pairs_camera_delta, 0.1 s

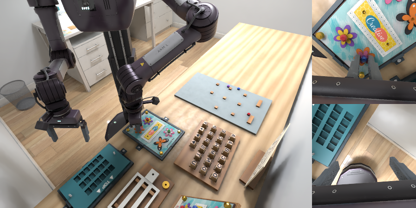R -319 128 646, 0 81 59, -100 -1 0, 110. L -79 101 761, 5 69 72, 11 71 -69, 17. Base. Camera 646, -5 -69 -72

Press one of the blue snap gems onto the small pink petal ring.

R: position x=+0 y=+0 z=+0 | L: position x=+0 y=+0 z=+0 grip=+11 | base forward=+0 left=+0 turn_left=+0.0
